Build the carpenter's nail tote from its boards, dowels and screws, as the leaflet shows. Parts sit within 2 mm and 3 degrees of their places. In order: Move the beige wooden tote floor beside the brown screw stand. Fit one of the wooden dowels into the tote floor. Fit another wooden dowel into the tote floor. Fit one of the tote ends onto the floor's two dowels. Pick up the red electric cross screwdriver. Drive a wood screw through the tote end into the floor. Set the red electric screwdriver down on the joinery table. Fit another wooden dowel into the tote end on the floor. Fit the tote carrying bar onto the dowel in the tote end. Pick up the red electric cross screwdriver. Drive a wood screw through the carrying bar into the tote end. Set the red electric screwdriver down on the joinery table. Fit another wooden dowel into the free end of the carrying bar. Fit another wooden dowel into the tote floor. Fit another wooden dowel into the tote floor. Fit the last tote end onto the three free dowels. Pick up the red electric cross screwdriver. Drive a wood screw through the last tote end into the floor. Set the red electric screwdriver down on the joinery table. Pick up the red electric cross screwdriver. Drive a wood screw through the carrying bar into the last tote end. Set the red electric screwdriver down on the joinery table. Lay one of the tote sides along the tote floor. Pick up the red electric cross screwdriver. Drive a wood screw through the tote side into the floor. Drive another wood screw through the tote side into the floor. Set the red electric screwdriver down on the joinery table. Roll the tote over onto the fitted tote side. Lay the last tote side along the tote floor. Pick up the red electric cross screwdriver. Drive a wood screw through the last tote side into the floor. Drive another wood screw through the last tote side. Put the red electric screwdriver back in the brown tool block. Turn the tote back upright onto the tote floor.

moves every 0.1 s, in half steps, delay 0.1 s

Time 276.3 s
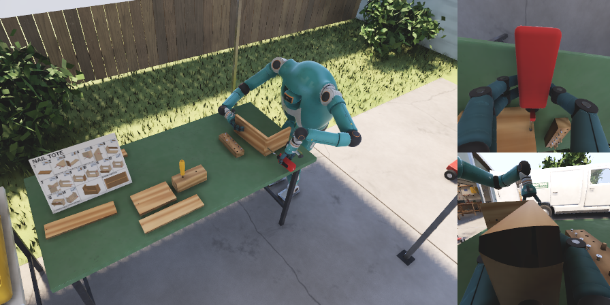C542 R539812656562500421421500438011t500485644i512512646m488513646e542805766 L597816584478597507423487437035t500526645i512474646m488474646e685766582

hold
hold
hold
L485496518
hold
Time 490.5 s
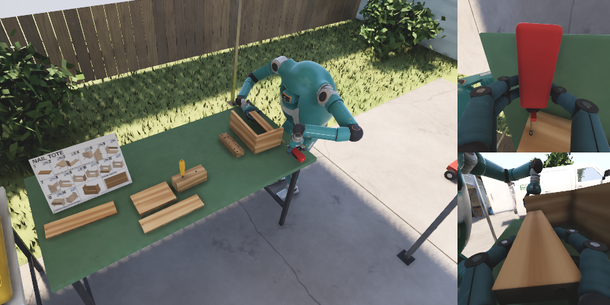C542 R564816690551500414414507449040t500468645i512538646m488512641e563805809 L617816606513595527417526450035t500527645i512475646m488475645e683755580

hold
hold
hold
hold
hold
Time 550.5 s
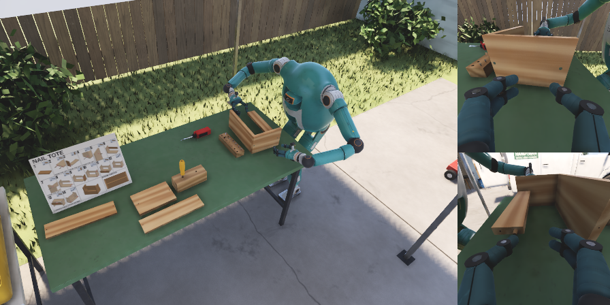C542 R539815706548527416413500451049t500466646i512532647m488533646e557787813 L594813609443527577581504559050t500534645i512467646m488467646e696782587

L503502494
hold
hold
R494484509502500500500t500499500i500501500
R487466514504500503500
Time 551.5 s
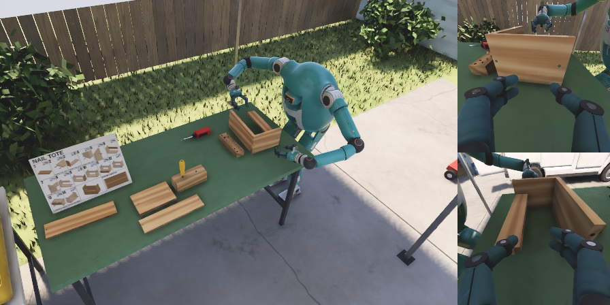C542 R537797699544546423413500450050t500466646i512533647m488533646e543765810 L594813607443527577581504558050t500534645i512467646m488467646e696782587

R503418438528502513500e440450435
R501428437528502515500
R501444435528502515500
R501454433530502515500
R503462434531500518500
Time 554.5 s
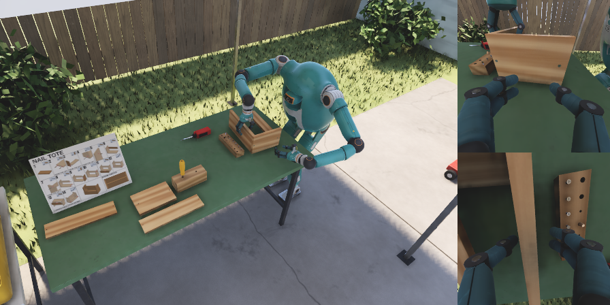C542 R540807640499600499411499454050t500466646i512533647m488533646e531752715 L594813607443527577581504558050t500534645i512467646m488467646e696782587

Rt500505500i500495500m500495500
Rt500505500i500495500
Rt500505500i500495500m500495500
Rt500505500i500495500m500495500
Rt500506500i500495500m500495500
Rt500505500i500495500m500495500
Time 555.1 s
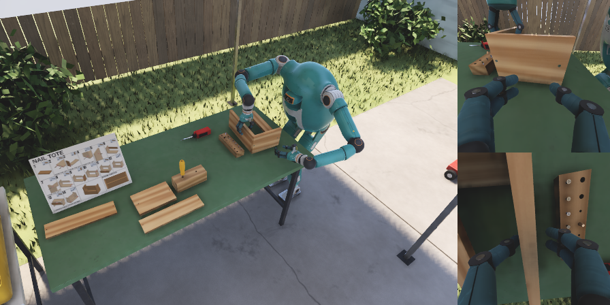C542 R540807640499600499411499454035t500473646i512526647m488525646e531752715 L594814607443527577581504558050t500534645i512467646m488467646e696782587

Rt500505500i500495500m500496500
Rt500505500i500495500m500496500
Rt500505500i500495500m500496500
Rt500500499i500495500m500496500
Rt500499499i500495500m500496500
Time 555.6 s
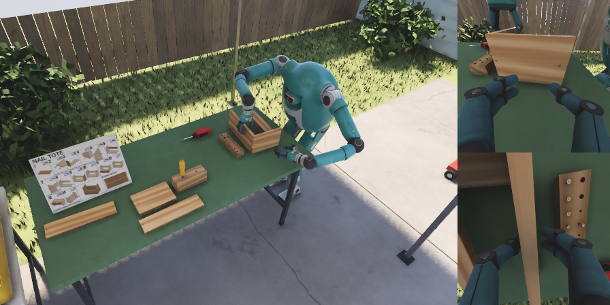C542 R540807640499600499411499454023t500479646i512519647m488519646e531752715 L595813607443527577581504558050t500534645i512467646m488467646e696782587

Ri500495500m500496500
Ri500495500m500496500
Ri500495500m500496500
Ri500495500m500495500
Ri500495500m500495500
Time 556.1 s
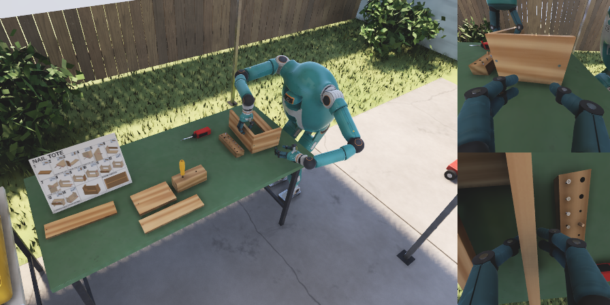C542 R540807640499600499411499454018t500478645i512512647m488514646e531752715 L594814607443527577581504558050t500534645i512467646m488467646e696782587

Ri500499500m500495500
Rm500495500
Ri500498499m500499500
Rt500514495i500488495m500491495
Rt500527488i500478489m500481490
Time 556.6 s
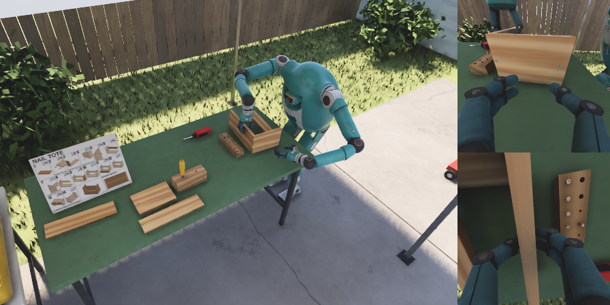C542 R540807640499600499411499454015t500478645i512509647m488509647e531752715 L594814607443527577581504558050t500534645i512467646m488467646e696782587

Rt500535481i500473485m500474485
R500500500m500475486
Ri500473485
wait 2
R505496495500498500500
R512494490500496500500
R523494482500492498500
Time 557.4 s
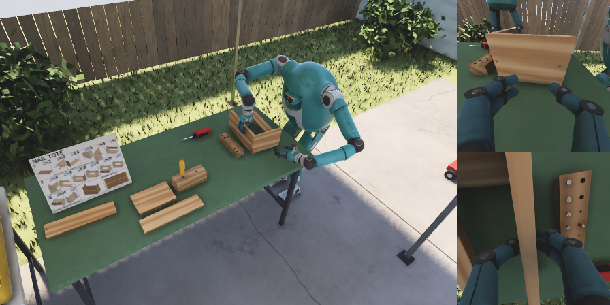C542 R541807640499600499412499453012t500480644i512508646m488509646e532752714 L594814607443527577581504558050t500534645i512467646m488467646e696782587

R528494478500490498500
R530496477500490498500
R528496478500492500500
R523500484500492500500
R516502489500494498500
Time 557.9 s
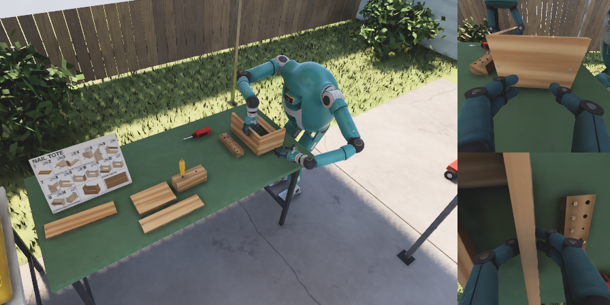C542 R548807634499600499416499445012t500480644i512508646m488509646e536752708 L594813607443527577581504558050t500534645i512467646m488467646e696782587

R509500495
hold
hold
hold
hold
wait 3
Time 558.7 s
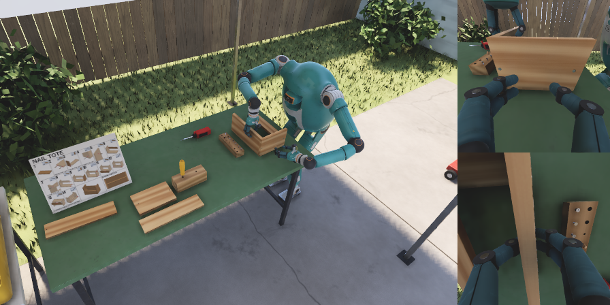C542 R549807633500600499417500445012t500480644i512508646m488509646e536752708 L594814607443527577581504558050t500534645i512467646m488467646e696782587

hold
Rt500518493i500486494m500486494
Rt500501500i500499500m500499500
Rt500499500i500501500m500501500
Rt500498500i500503500m500503500
Rt500497499i500504499m500504499
Rt500492500i500512500m500512500
Rt500482500i500522500m500521500
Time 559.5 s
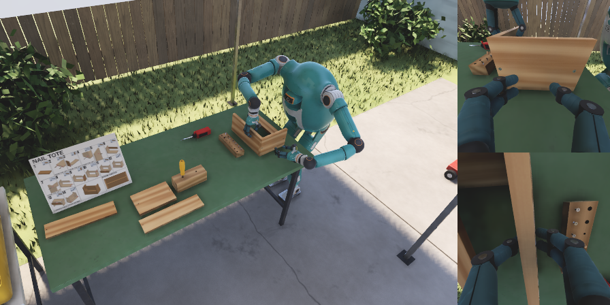C542 R549807633500600499417500445020t500475645i512512646m488512646e536752708 L595814607443527577581504558050t500534645i512467646m488467646e696782587

Rt500486501m500519501
Rt500494500
Rt500502500
Rt500504500
hold
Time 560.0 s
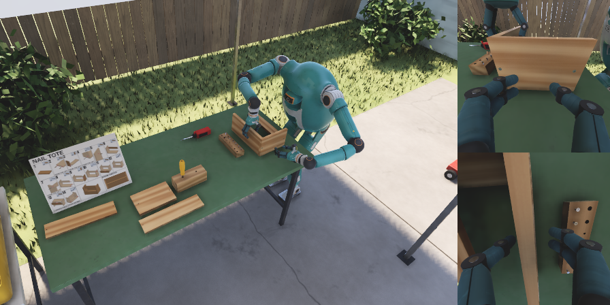C542 R549807633500600499417500445052t500463645i512533647m488532647e536752708 L594814607443527577581504558050t500534645i512467646m488467646e696782587

hold
hold
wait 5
R500482500t500508500i500492500m500491500
R500460500t500512500i500488500m500488500
R498442498t500512500i500488500m500488500
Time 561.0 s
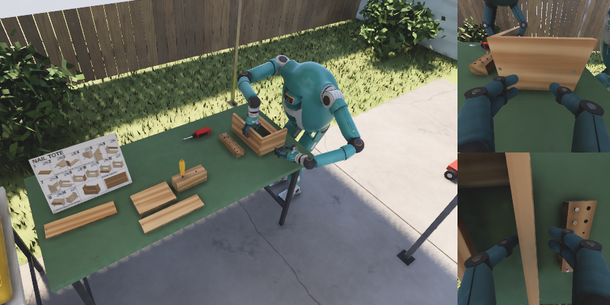C542 R549803633500600499417500445039t500471645i512527647m488527647e536750708 L594814607443527577581504558050t500534645i512467646m488467646e696782587

R494436499t500512500i500488500m500488500e501458496
R484430497501492504500t500505499i500497499m500496499
R472426495501486508500t500515494i500491496m500490496
R461422491500478510500t500516494i500488496m500487496
R451426492502474513500t500514495i500488497m500488496
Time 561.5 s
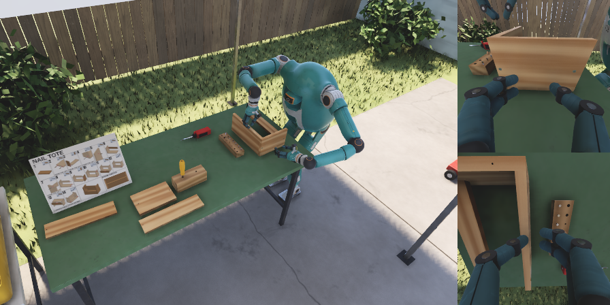C542 R544783632496600499423496437007t500489642i512513644m488512644e537738706 L594813607443527577581504558050t500534645i512467646m488467646e696782587

R447450491502472514500t500494503i500504502m500504502
R447482491501472516500t500503500i500497500m500497500
R445512491501470516500t500491505i500506504m500508504
R447534491501470516500t500494503i500503502m500505502
R452556494502474514500
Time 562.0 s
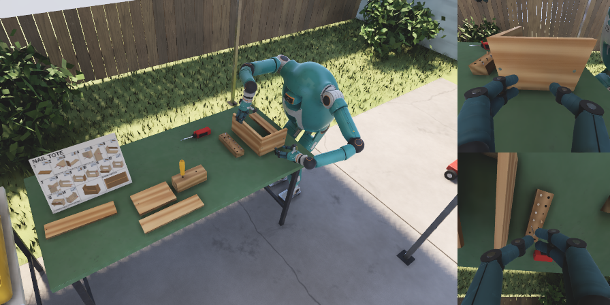C542 R529780630482598498444487418008t500487644i512513646m488512646e539735705 L594814607443527577581504558050t500534645i512467646m488467646e696782587

R456572495500478512500
R461586493500480510500e491538507
R465592494501482508500i500501500e495540505
R468592495501484508500
R472586495501484508500
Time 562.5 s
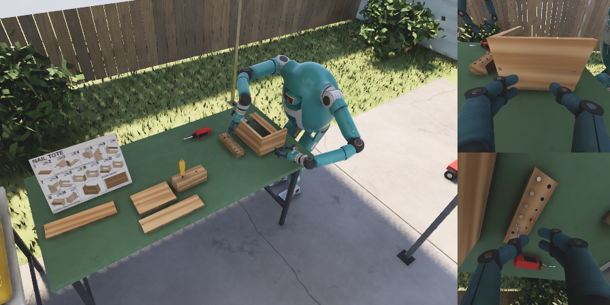C542 R518802628473596494461484409014t500484645i512515646m488515646e537746706 L594813607443527577581504558050t500534645i512467646m488467646e696782587

R478570496501486508500
R484544497499492506500
R492522499500496502500
hold
hold
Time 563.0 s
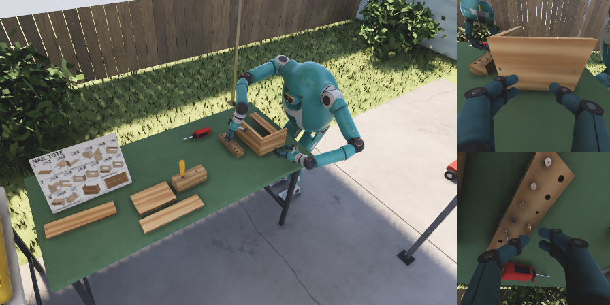C542 R514813627470595492468483407014t500484645i512515646m488515646e537752706 L594813607443527577581504558050t500534645i512467646m488467646e696782587

hold
R502510502
R505520505498498500500
R505524505
R502520502500498502500
R500518502
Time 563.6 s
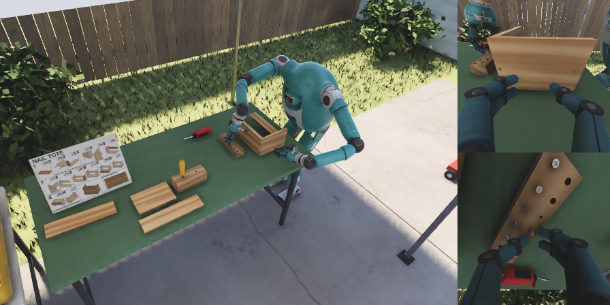C542 R515818628470595491469482407014t500484645i512515646m488515646e537755707 L594813607443527577581504558050t500534645i512467646m488467646e696782587

R500516500
R500514500 L500500500
hold
hold
Rt500498502
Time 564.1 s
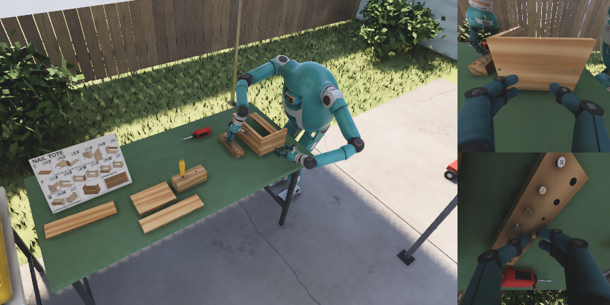C542 R515819628470595492470482406013t500486644i512515646m488515646e537755707 L595813607443527577581504558050t500534645i512467646m488467646e696782587

Rt500497502
Rt500501502i500496500m500496500
Rt500503501i500495500m500495500
hold
Rt500504500i500495500m500495500
Rt500503501i500495500m500495500
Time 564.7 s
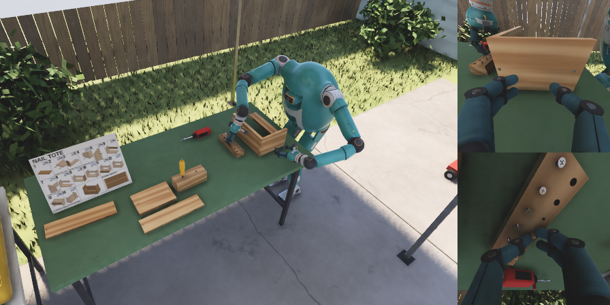C542 R515819628470595492470482406004t500490644i512510647m488510647e537755707 L595813607443527577581504558050t500534645i512467646m488467646e696782587

Rt500500501i500495500m500495500
Ri500499500m500499500
Rt500502499i500497499m500499499
Rt500504498i500497498m500498498
Ri500496498
